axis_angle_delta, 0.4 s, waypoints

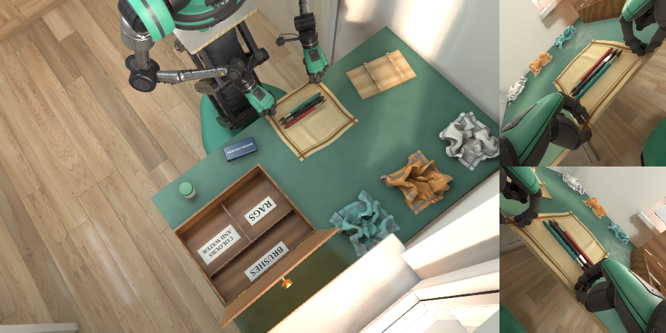R 306 -17 821, 1 0 -100, 96 26 1, 0, tips 16 42 123, 24 55 125, 6 53 124, -10 43 56, -22 42 51. L 298 195 816, -6 1 -100, -96 26 6, 17, tips 15 -31 125, 24 -64 126, 6 -62 126, -10 -41 66, -21 -39 60. Base. Camera 946 -360 2203, -34 11 -93, 59 80 -12

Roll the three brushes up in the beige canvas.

right position: 0.0 -0.1 0.0; rotation: -0.91 0.40 -0.10 0.1; thumb: 0.1 0.7 -0.2; index: -0.1 -0.4 -0.1; middle: 0.0 -0.4 -0.2; ring: -0.1 0.0 0.0; little: 0.1 -0.1 0.0
left position: -0.3 0.0 -0.2; rotation: 0.21 -0.98 -0.01 1.4; gripper: 1.9; thumb: 0.0 0.3 0.0; index: -0.1 0.3 -0.2; middle: 0.0 -0.3 0.0; ring: 0.0 0.0 0.1; little: 0.0 0.0 0.1
base: 0.0 0.0 0.0
